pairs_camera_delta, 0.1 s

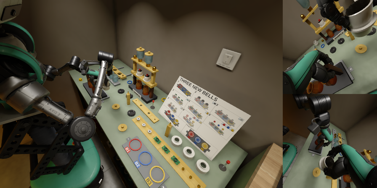R -225 -78 789, -4 78 62, -35 -59 73, 37, tips 15 20 124, 24 72 126, 6 72 125, -10 43 56, -22 42 51. L -324 -67 937, -6 77 63, -81 33 -48, 17, tips 15 -29 124, 24 -62 125, 6 -61 125, -10 -42 56, -22 -42 51. Base. Camera 1443, 4 -78 -62

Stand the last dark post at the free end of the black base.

R: position x=+0 y=+0 z=+0 grip=-15 thumb thumb_x=+1 thumb_y=+11 thumb_z=-2 index index_x=-1 index_y=-5 index_z=-1 middle middle_x=+0 middle_y=-6 middle_z=-2 ring ring_x=+0 ring_y=-1 ring_z=+0 little little_x=+0 little_y=+0 little_z=+0 | L: position x=-1 y=+4 z=+3 grip=-14 thumb thumb_x=+1 thumb_y=-12 thumb_z=-3 index index_x=-2 index_y=+5 index_z=-1 middle middle_x=+0 middle_y=+7 middle_z=-3 ring ring_x=+0 ring_y=+0 ring_z=+0 little little_x=+0 little_y=+0 little_z=+0
